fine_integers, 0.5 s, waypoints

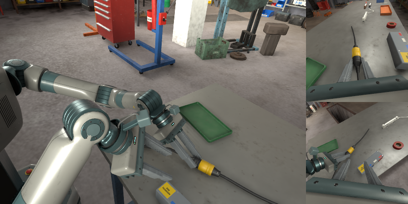R 778 -211 158, 62 27 -74, 6 -95 -30, 55. L 884 -79 25, 67 -36 -65, -48 -88 0, 33. Camera 754 -552 599, -4 81 -58, 100 8 4
77755,-21057,15761,-26710,667,-9349,5518,88409,-7938,2513,25953,-6579,12042,3290

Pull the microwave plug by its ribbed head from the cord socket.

77766,-21067,15747,-26712,666,-9346,5518,88364,-7890,2505,25959,-6580,12056,2290
